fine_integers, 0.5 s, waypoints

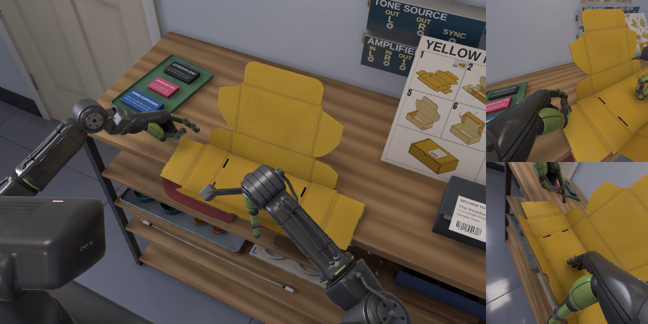R 485 -34 804, -6 -4 -100, 86 51 -7, 96, tips 16 -15 122, 21 105 125, 5 105 125, -13 107 122, -28 104 102. L 561 222 818, 2 -54 -84, -97 18 -15, 0, tips 32 -78 94, 28 -110 121, 5 -40 64, -10 -38 59, -22 -37 54. Base. Camera -51 -345 1704, 55 34 -76, 47 -88 -6
48483,-3358,80408,-15295,-26993,973,9600,1575,-1476,12166,2130,10490,12451,461,10481,12476,-1253,10698,12155,-2815,10444,10218,56136,22200,81754,16995,-21351,6546,0,3230,-7828,9438,2844,-10991,12135,518,-4033,6374,-988,-3770,5870,-2212,-3728,5444,0,0,0

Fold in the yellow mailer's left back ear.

48724,-4196,79224,-13548,-27916,1123,9600,1336,-1418,12116,2138,10540,12446,445,10647,12565,-1256,10666,12164,-2816,10434,10224,58503,17098,78254,17055,-21370,6584,0,3316,-7793,9507,2843,-11041,12109,509,-4015,6433,-1003,-3814,5877,-2171,-3746,5529,42,-2,1
